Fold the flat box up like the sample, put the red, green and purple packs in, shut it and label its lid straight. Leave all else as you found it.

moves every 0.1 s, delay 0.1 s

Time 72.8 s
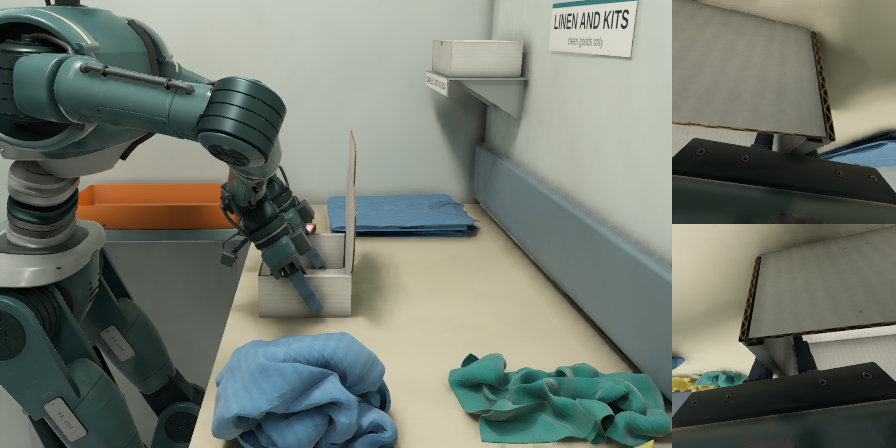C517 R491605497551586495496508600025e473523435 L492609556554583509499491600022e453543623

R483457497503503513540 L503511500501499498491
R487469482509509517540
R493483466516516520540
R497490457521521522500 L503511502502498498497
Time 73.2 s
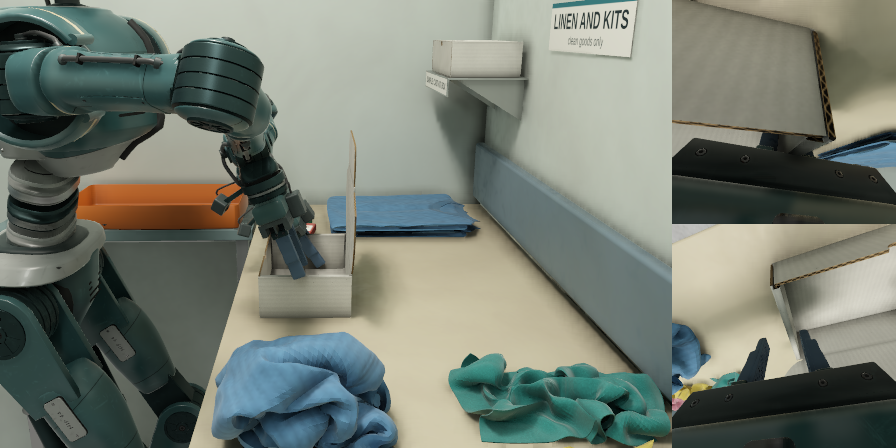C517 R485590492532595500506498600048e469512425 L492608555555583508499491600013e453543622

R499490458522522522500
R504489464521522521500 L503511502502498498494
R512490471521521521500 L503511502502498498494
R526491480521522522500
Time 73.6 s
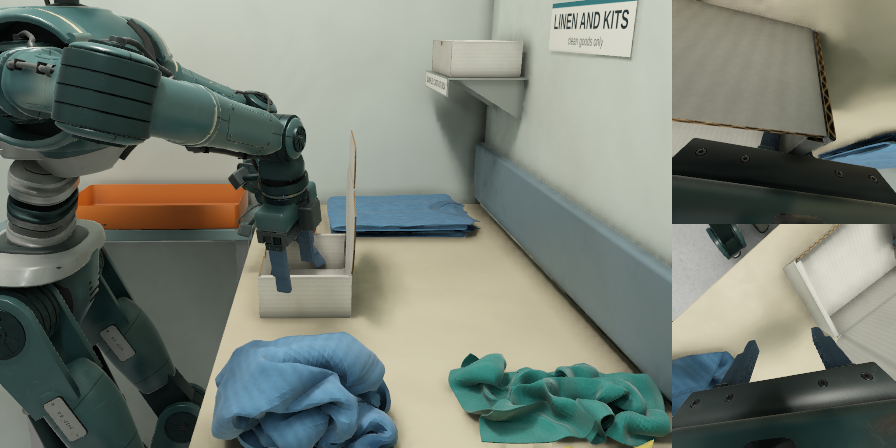C517 R485585476506597524541475588074e448512401 L492609555554584507499493600011e453543623

R538491489522522522500 L502511503
R545490496522521521500e515507510
R546490498522521521500
R543492504521522522500
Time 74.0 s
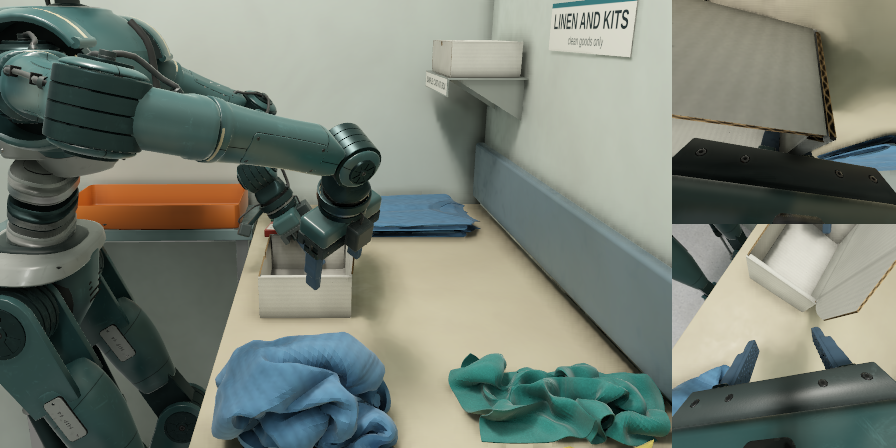C517 R501580471490583554573469561074e446515400 L492609555554584506498494600011e453543623

R537494510521522522500
R530496516521522521500
R525498519521522521500
R521499519520520520500
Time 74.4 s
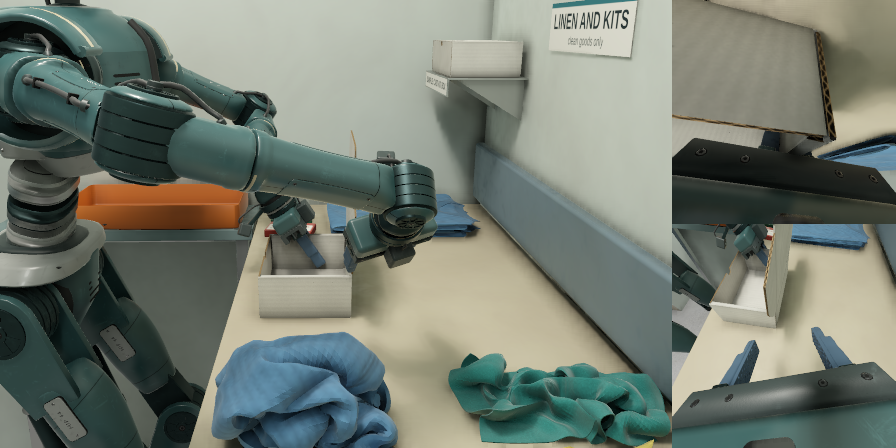C517 R515578476489559580595483526074e453522407 L492609555554584506498494600011e453543623

R517499519517517517500
R505500522510511510500
R491501525
R477501522
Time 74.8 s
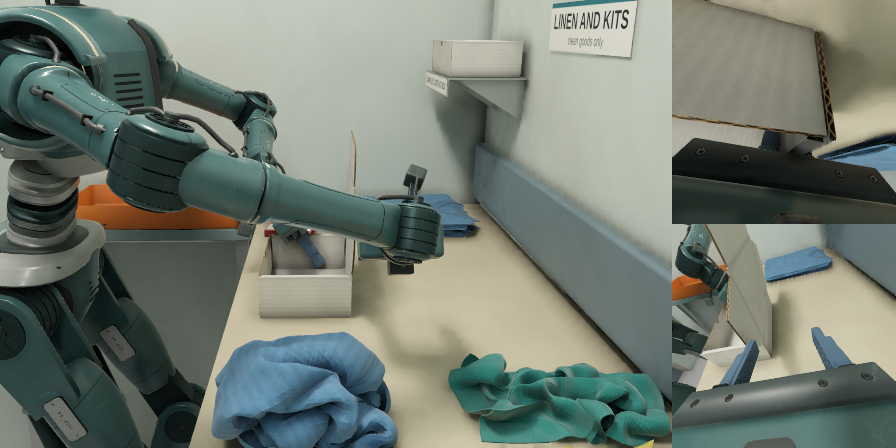C517 R519577485496540591600500504074e455529410 L492609555554584506498494600011e452543623

R470501519500500500500e487494486
R472501522
R477501529
R483500533
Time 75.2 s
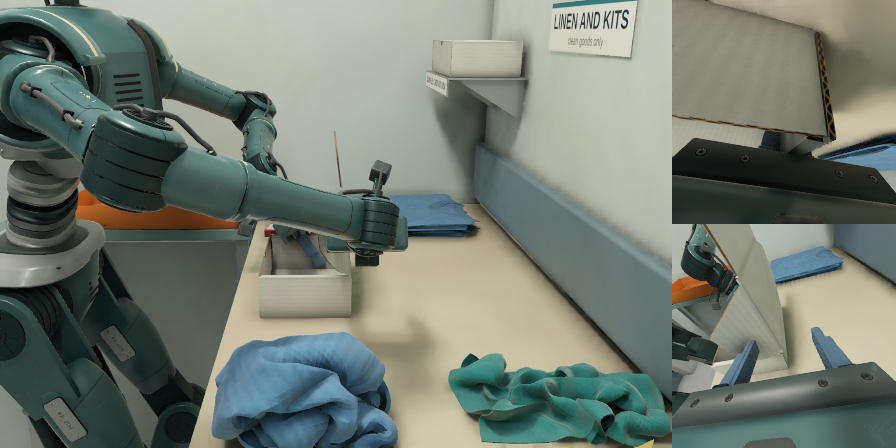C517 R508577494497540591600500503074e451528406 L492608555554584506498494600011e452543623

R488500533501499500497
R494501528500500500500
R498501522500500501483
R500501515
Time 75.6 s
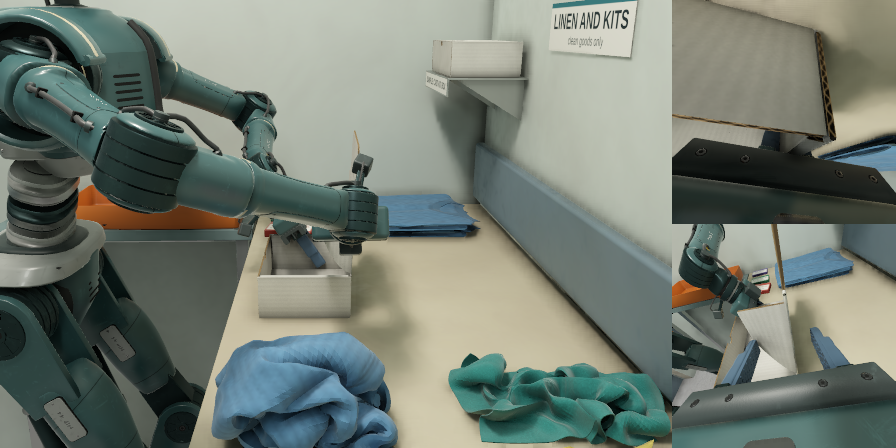C517 R503577506497540591600500504067e453529408 L492609555554584506499494600011e452543623

R502501509500501500480
R503501505
R503501502500500500479
R504501500
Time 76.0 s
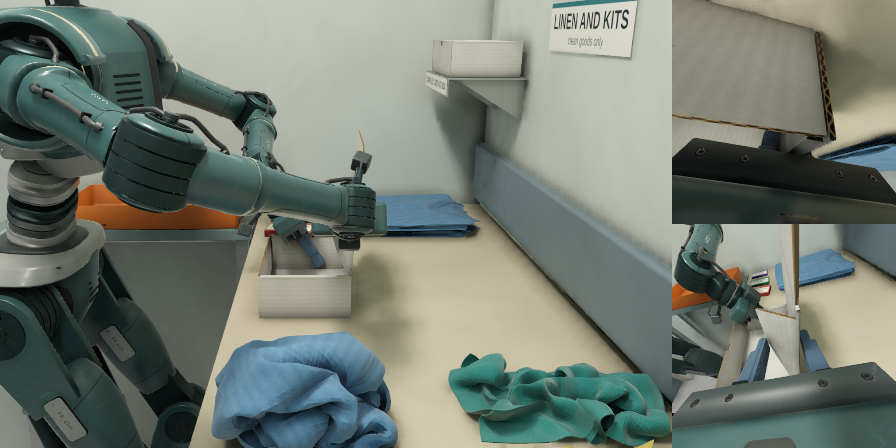C517 R503577510497540592600500504038e455529410 L492609555554584506499494600011e452543623

R504502499500500500490
R504502499500500500490
R503501500500500500490
R502501500500500500491
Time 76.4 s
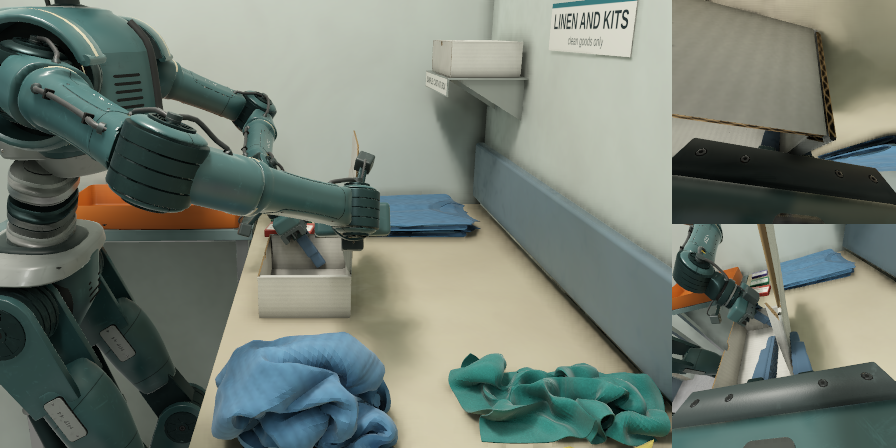C517 R504577509496540592600500504015e455530410 L492609555554584506499494600011e452543623

R502501500500500500493
R501501500500500500495
hold
hold
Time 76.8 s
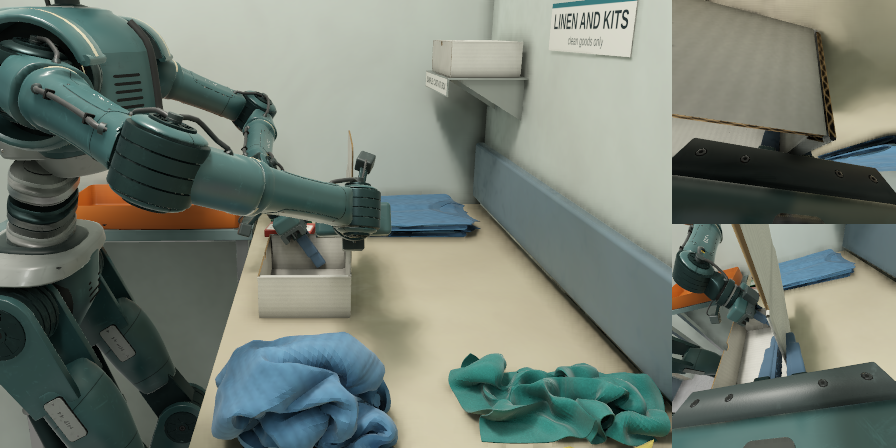C517 R504577509496540592600499504007e456530410 L492609555554584506499494600011e452543623

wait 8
R501501500500501500514
hold
hold
R502501500
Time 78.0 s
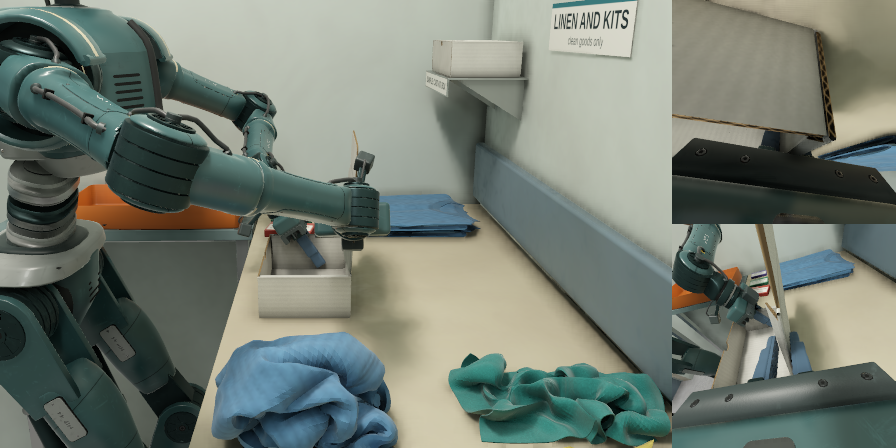C517 R504577509497540592600499504021e455530410 L492609555554584506499494600011e452543623

R501501493500500501518
R498501482
R498501471500501500521e485495485
R499500465e483495484
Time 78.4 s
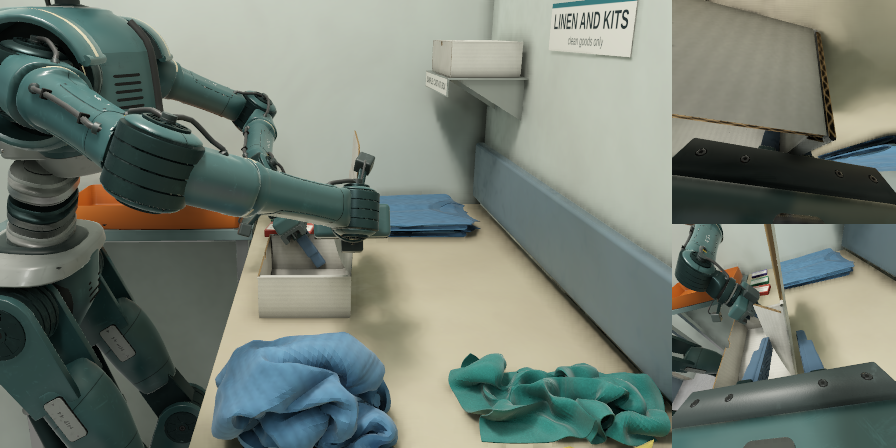C517 R503577506497540592600500504039e454529408 L492609555554584506499494600011e452543623

R496505471493500500540e488487487
R486513484480499500538
R478517495471499500500 L502509504505499498515
R475519497470500500500 L502506504
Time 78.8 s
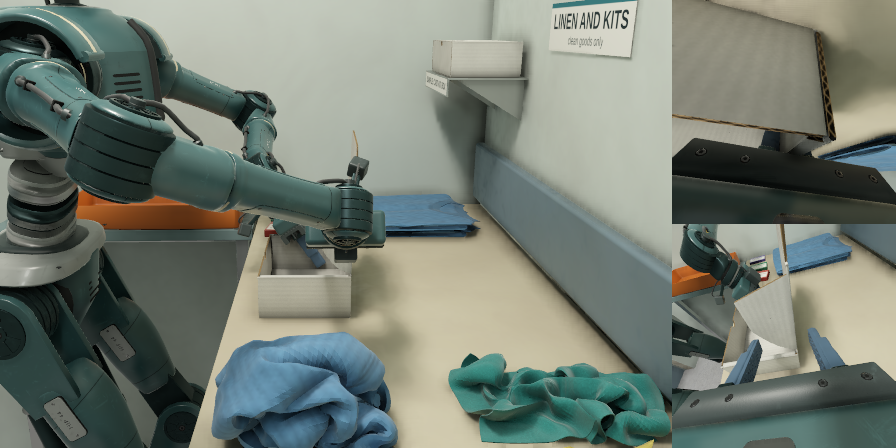C517 R500579495497551586600500504069e449523403 L492609555554584506499494600011e452543623

R472523500477501500500 L498495502503499500500
R466528505488501500500 L492480499498499504500e501490505
R469528507 L486464497496499508500e502480509
R483525504 L481455498497499511500e504474509
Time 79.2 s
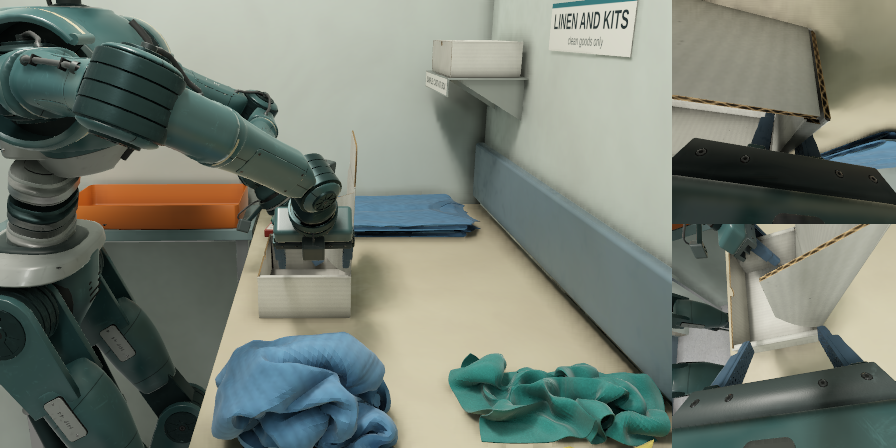C517 R488589495498576565600500503089e451513404 L491605555552585507498493600026e453541624

R496518501 L483461509494495515540
R500512499 L488477527487488518540
L493488539481481520540
L495490543478478521538
